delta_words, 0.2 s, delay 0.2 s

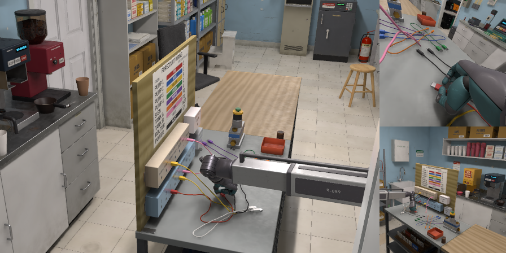R 160 1014 1641, -15 95 28, 92 3 40, 0, tips 17 37 104, 19 59 104, 6 37 87, -9 32 78, -19 32 71. Base. Camera 1028, 1 40 92, 100 -2 0

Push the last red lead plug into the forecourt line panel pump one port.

R right 1 down 4 away 2 tipaway 0 open 7t500492499i498506500m500500501r500500500l500500501 B500500500
